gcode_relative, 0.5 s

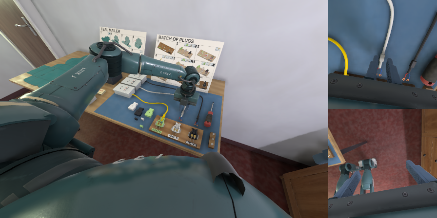R 329 -350 201, 0 0 -100, 0 -100 0, 110. L 503 83 31, 0 0 -100, 0 -100 0, 20. Base. Head 23 49. Camera 101 30 481, 61 26 -75, 39 -92 0

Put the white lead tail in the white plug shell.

T2 G91 G1 X-0.2 Y0.4 Z-14.6
